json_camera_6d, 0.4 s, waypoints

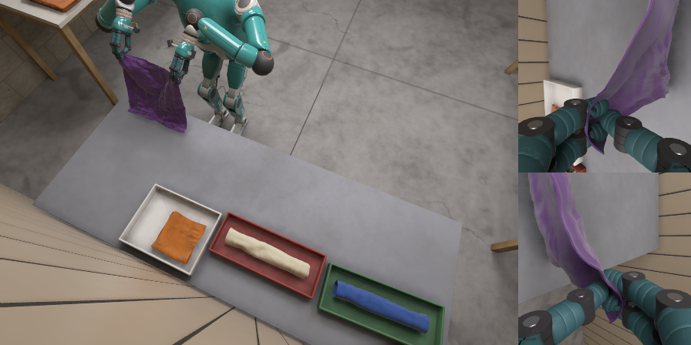R -593 -502 1156, -25 91 32, -29 25 -93, 0, tips 0 -6 146, 12 4 147, -12 4 148. L -337 -383 1108, -40 84 37, 29 -26 92, 0, tips 0 5 146, 12 -5 148, -12 -4 147. Base. Camera 1116, 2 -42 -91
{"right": {"position": [-0.593, -0.502, 1.156], "rotation": [0.925, 0.323, -0.200, -0.286, 0.246, -0.926], "gripper": 0.000, "thumb": [0.000, -0.006, 0.146], "index": [0.012, 0.004, 0.147], "middle": [-0.012, 0.004, 0.148]}, "left": {"position": [-0.337, -0.383, 1.108], "rotation": [-0.867, -0.477, 0.140, 0.293, -0.262, 0.920], "gripper": 0.000, "thumb": [0.000, 0.005, 0.146], "index": [0.012, -0.005, 0.148], "middle": [-0.012, -0.004, 0.147]}, "base": [0.000, 0.000, 0.000]}

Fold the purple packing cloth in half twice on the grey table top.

{"right": {"position": [-0.593, -0.511, 1.134], "rotation": [0.925, 0.319, -0.204, -0.299, 0.285, -0.910], "gripper": 0.000, "thumb": [0.000, 0.008, 0.140], "index": [0.012, -0.006, 0.143], "middle": [-0.012, -0.008, 0.142]}, "left": {"position": [-0.337, -0.393, 1.086], "rotation": [-0.869, -0.477, 0.134, 0.305, -0.302, 0.903], "gripper": 0.000, "thumb": [0.000, -0.008, 0.140], "index": [0.012, 0.008, 0.142], "middle": [-0.012, 0.007, 0.142]}, "base": [0.000, 0.000, 0.000]}
